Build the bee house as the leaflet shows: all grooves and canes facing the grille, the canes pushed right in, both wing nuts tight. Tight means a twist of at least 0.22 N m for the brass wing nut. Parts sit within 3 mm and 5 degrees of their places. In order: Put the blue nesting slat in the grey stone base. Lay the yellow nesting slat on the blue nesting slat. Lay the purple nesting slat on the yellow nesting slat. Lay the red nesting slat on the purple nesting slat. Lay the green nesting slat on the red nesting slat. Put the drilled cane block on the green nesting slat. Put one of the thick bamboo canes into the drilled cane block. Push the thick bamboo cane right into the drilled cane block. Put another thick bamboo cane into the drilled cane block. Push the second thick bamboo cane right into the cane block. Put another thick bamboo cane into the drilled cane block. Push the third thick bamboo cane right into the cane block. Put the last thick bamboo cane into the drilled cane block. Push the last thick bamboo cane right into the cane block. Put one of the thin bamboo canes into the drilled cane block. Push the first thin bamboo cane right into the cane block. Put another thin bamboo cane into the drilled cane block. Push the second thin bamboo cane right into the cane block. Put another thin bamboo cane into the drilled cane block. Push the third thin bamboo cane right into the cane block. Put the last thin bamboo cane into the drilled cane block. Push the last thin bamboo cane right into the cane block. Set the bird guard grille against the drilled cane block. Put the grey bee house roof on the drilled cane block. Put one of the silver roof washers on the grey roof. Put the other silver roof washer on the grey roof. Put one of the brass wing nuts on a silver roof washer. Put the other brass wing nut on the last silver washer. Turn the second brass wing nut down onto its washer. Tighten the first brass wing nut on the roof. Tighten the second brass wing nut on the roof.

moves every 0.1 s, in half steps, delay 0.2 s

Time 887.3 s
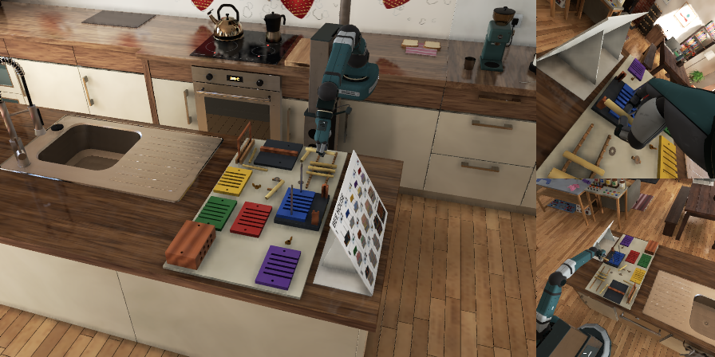C536 R548762645504600505465506407001t518534606i519556608m507545563e580684751

R493600505504500499500
R493588505
R496564503
R498540502500500500500
R500518502
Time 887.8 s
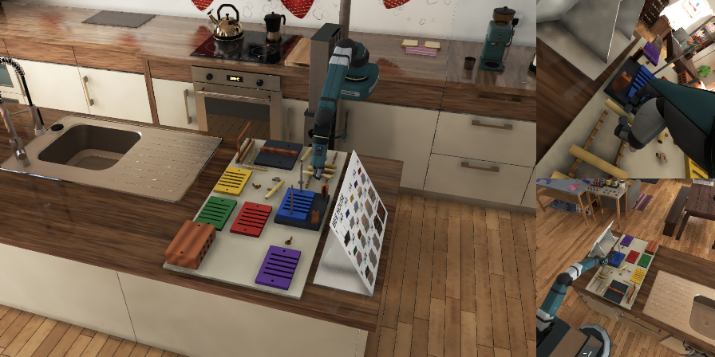C536 R546787646505599509464510407001t518534606i519556608m507545563e577696744

R500506502
hold
hold
R500510500
R500520500
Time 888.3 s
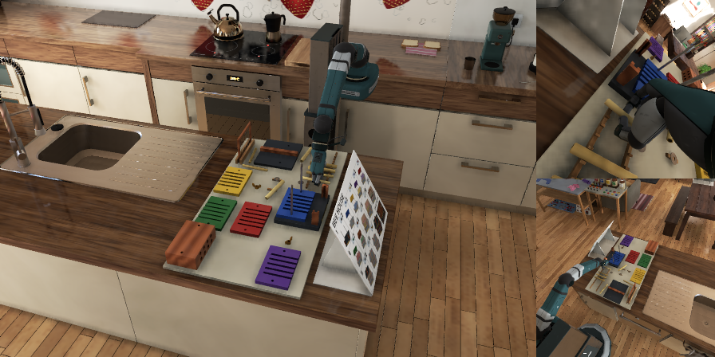C536 R545795646505599509464510407001t518534606i519556608m507545563e577699743

R500522500
R500516500
R500510500
hold
hold
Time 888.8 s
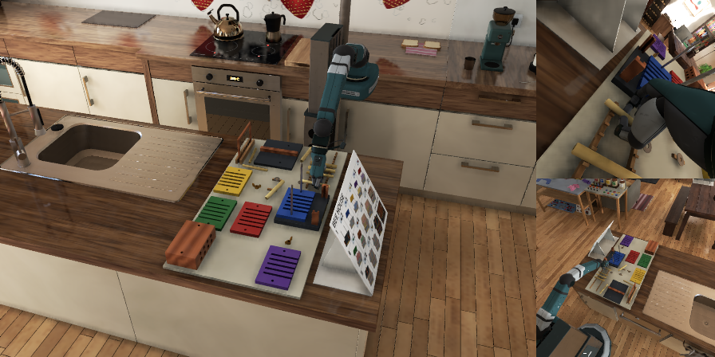C536 R545799646505599510464511407001t518534606i519556608m507545563e576701742

hold
Rt500502499i500498499
Rt500499500i500499500
Rt500498500i500502500
Rt500495501i500504499
Rt500494499i499509499m500499503
Rt500495501i499508500m500499506
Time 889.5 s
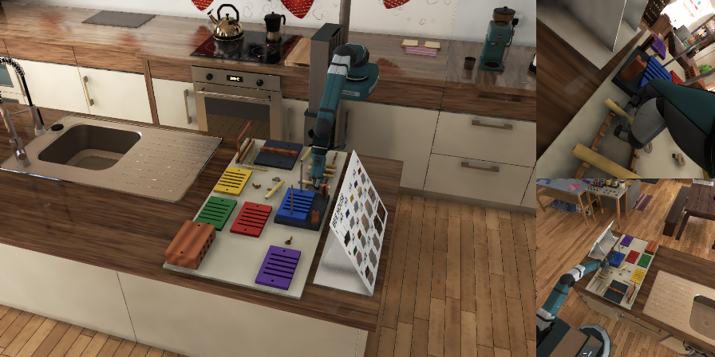C536 R545800646505599509464510407003t518533606i519557608m507545563e576702742

Rt499499500m500500506
Rm500500506
Rm500500505
Rm499500504
hold
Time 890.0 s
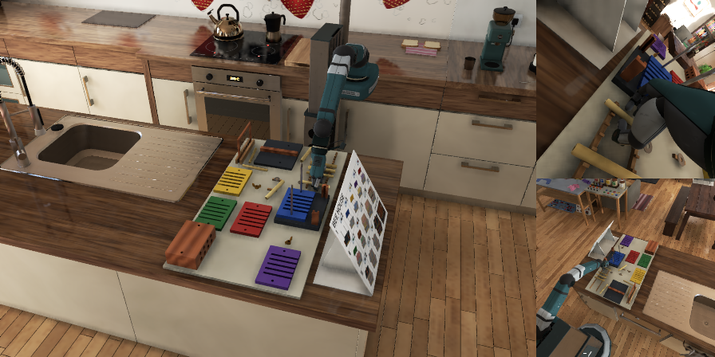C536 R545800646505599509464510407012t517528607i518566607m507544570e576702742

hold
R500492500m500500501
R500484500i500499500
R500474500
R502470500
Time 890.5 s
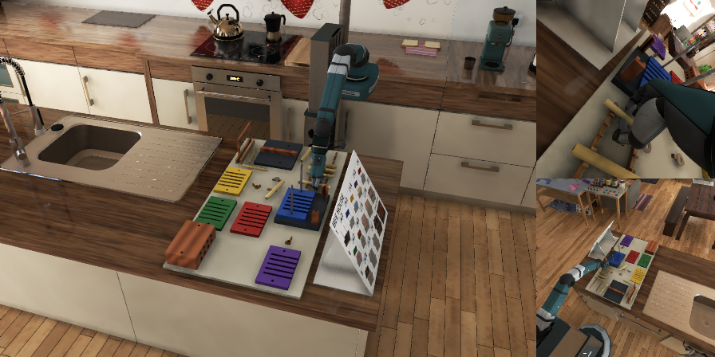C536 R545799646505599509464510407012t517528606i518566607m506544574e576701742

R502472500
R500480500502500500500
hold
R500498500
hold
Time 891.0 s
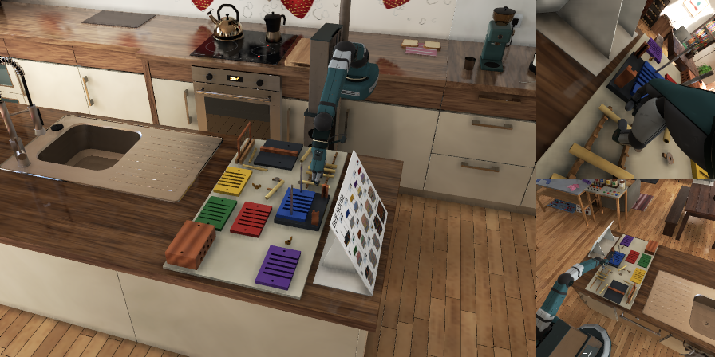C536 R545792646505599510464511407011t517528606i518566607m506544574e577698744

hold
Rt500499501i499501502m500500501
Rt501493509i499509511m500501511
Rt502482516i500524517m499509531
Rt501469515i500533513m498538546
Rt500470508i504525505m499559537
Rt498478501i502514499m499551517
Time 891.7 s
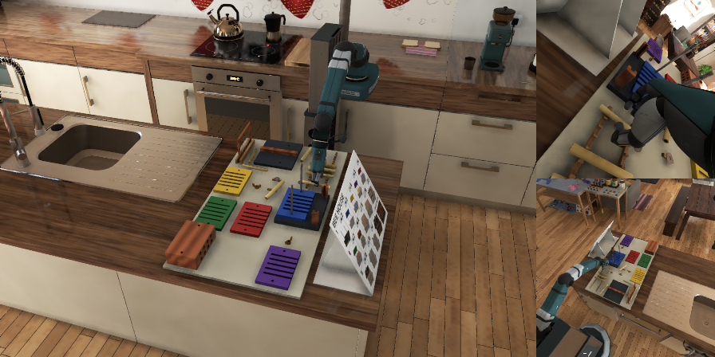C536 R546792646505599510464511407026t518520616i516578620m506544589e577698744

Rt497490498i503508498m500526502
Ri503508497m500509499
Ri504509497m500506499
Ri504510497m500506500
R501498496i504511496m500507499
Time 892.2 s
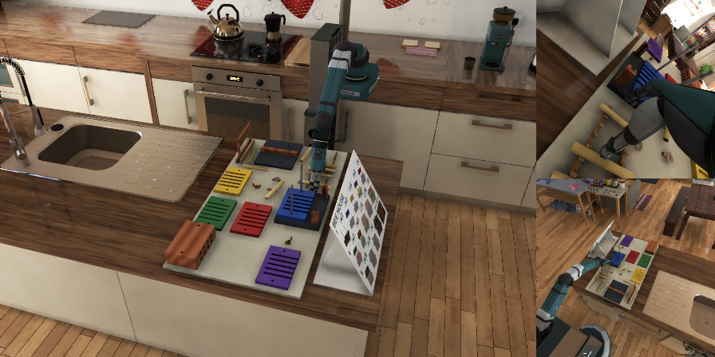C536 R545792647505599510464511407096t516489623i519600626m504602626e577698744

Ri503511496m499508499
Ri503511496
Ri502512496m499508499
hold
Ri502512495m499508498
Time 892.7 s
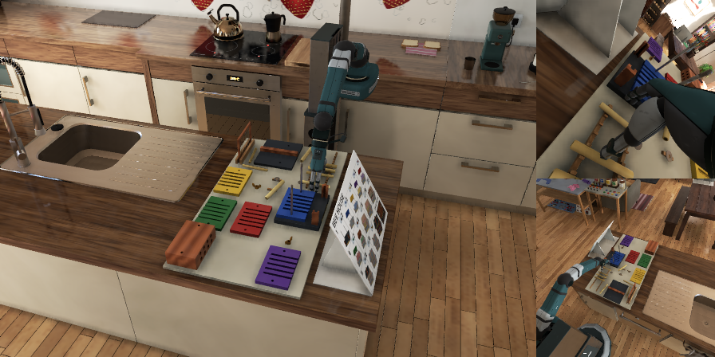C536 R545792647505599510464512407096t515488623i521602625m505604626e577697744

Ri502513494m499509498
hold
Ri502514494m499509498
hold
Ri502515493m499510498
hold
Ri502515493
Ri502515493
Ri501513494m499509498
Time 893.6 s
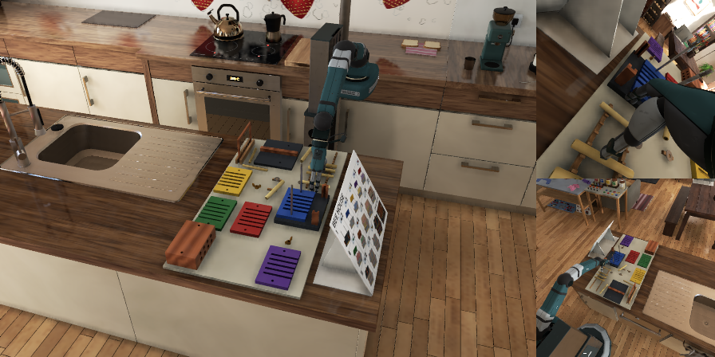C536 R546792648505599511464512407096t515488623i522603625m504605625e577697744

Ri499498501m499510498
Ri498493503
R501502496500500500500i499493503
Ri499495502m500511498
hold
